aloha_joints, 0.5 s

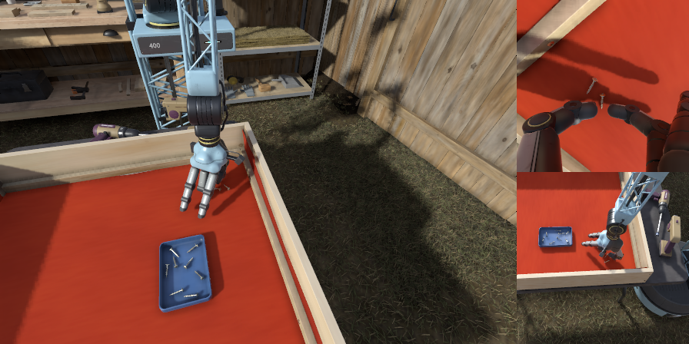R joints -13 52 -7 117 -159 -11 -154, 611 62 733, 2 -2 -100, 79 -61 3, 15, tips 0 -20 158, 30 125 157, 0 18 160, -30 125 157. Torso joints 537. Camera 1181 38 1337, -69 21 -70, 26 96 2
[-0.223, 0.905, -0.115, 2.047, -2.774, -0.186, -2.691, 0.10, 0.000, -0.020, 0.158, 0.030, 0.125, 0.157, 0.000, 0.018, 0.160, -0.030, 0.125, 0.157, 0.537]

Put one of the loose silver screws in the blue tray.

[-0.217, 0.927, -0.107, 2.038, -2.772, -0.170, -2.693, 0.10, 0.000, -0.021, 0.158, 0.030, 0.126, 0.156, 0.000, 0.018, 0.160, -0.030, 0.126, 0.156, 0.537]
